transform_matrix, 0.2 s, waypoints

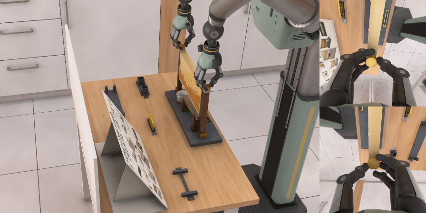R 383 -233 285, 0 0 -100, 100 9 0, 22, tips 0 -18 145, 23 16 146, 0 22 148, -23 5 143. L 383 98 284, 0 0 -100, -100 -4 0, 23, tips 0 17 144, 23 -3 142, 0 -23 146, -23 -15 146. Base. Camera 986 1497 1266, -23 -78 -59, -97 26 3
right matrix: -0.094 0.996 -0.004 0.383 0.996 0.094 -0.001 -0.233 0.000 -0.004 -1.000 0.285; gripper: 0.022; thumb: 0.000 -0.018 0.145; index: 0.023 0.016 0.146; middle: 0.000 0.022 0.148; ring: -0.023 0.005 0.143
left matrix: 0.036 -0.999 -0.004 0.383 -0.999 -0.036 0.001 0.098 -0.001 0.004 -1.000 0.284; gripper: 0.023; thumb: 0.000 0.017 0.144; index: 0.023 -0.003 0.142; middle: 0.000 -0.023 0.146; ring: -0.023 -0.015 0.146
base: 0.000 0.000 0.000

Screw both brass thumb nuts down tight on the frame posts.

right matrix: -0.095 0.995 -0.006 0.383 0.996 0.095 -0.001 -0.233 0.000 -0.006 -1.000 0.284; gripper: 0.025; thumb: 0.000 -0.019 0.144; index: 0.023 0.018 0.146; middle: 0.000 0.024 0.148; ring: -0.023 0.005 0.142
left matrix: 0.036 -0.999 -0.005 0.383 -0.999 -0.036 0.002 0.098 -0.002 0.005 -1.000 0.284; gripper: 0.025; thumb: 0.000 0.018 0.143; index: 0.023 -0.005 0.142; middle: 0.000 -0.025 0.147
